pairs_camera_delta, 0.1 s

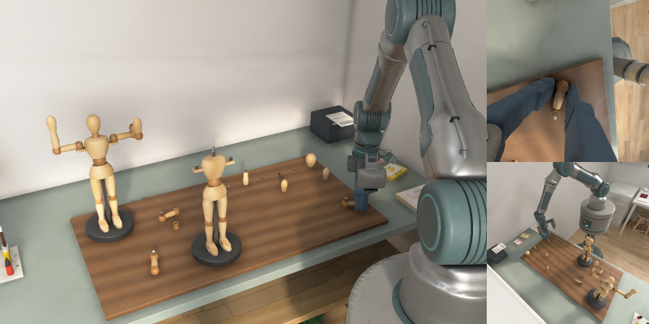R 312 115 1408, -2 93 37, -10 37 -92, 25. Camera 844, 0 -86 -51

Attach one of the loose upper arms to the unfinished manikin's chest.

position x=+0 y=+1 z=+1 grip=-10
